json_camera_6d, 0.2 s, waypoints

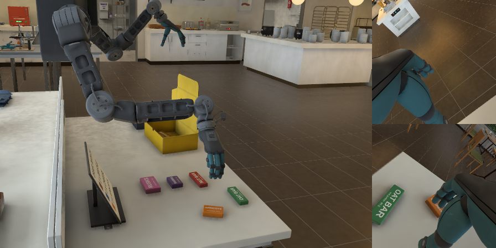R 97 158 1207, -5 95 32, 30 32 -90, 70, tips 15 4 124, 21 89 125, 4 89 125, -12 89 122. L -74 -442 1927, -4 95 32, -98 2 -19, 96, tips 15 12 123, 21 -106 124, 4 -106 125, -13 -107 122. Base. Camera 636, 4 -95 -32
{"right": {"position": [0.097, 0.158, 1.207], "rotation": [0.951, -0.048, 0.305, 0.303, 0.320, -0.898], "gripper": 0.070, "thumb": [0.015, 0.004, 0.124], "index": [0.021, 0.089, 0.125], "middle": [0.004, 0.089, 0.125], "ring": [-0.012, 0.089, 0.122]}, "left": {"position": [-0.074, -0.442, 1.927], "rotation": [0.189, 0.319, -0.929, -0.981, 0.024, -0.192], "gripper": 0.096, "thumb": [0.015, 0.012, 0.123], "index": [0.021, -0.106, 0.124], "middle": [0.004, -0.106, 0.125], "ring": [-0.013, -0.107, 0.122]}, "base": [0.000, 0.000, 0.000]}

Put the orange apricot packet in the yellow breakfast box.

{"right": {"position": [0.098, 0.183, 1.153], "rotation": [0.995, 0.025, 0.095, 0.081, 0.326, -0.942], "gripper": 0.070, "thumb": [0.015, 0.004, 0.124], "index": [0.021, 0.089, 0.125], "middle": [0.004, 0.089, 0.125], "ring": [-0.012, 0.090, 0.122]}, "left": {"position": [-0.073, -0.442, 1.926], "rotation": [0.189, 0.319, -0.929, -0.981, 0.024, -0.192], "gripper": 0.096, "thumb": [0.015, 0.012, 0.123], "index": [0.021, -0.106, 0.124], "middle": [0.004, -0.106, 0.125], "ring": [-0.013, -0.107, 0.122]}, "base": [0.000, 0.000, 0.000]}
